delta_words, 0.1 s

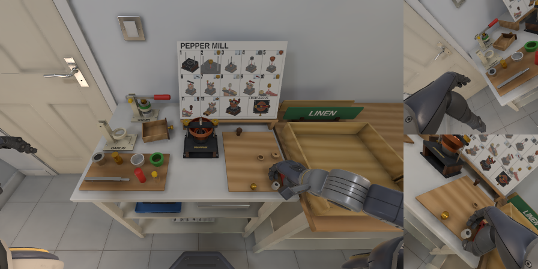R 259 545 254, -1 100 0, -18 0 98, 34, tips 15 22 124, 24 71 125, 6 71 125, -10 40 66, -22 39 59. L -477 382 219, 0 100 0, 0 0 -100, 96, tips 15 12 123, 21 -106 124, 4 -106 125, -13 -107 122, -28 -104 102. Base. Head 0 49. Camera 579, 0 75 66, 100 0 0

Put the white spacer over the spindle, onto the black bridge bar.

R down 6 tipaway 0t500500500m500501500r500500500l501500500 L right 0 tipaway 0 B500500500 E501500
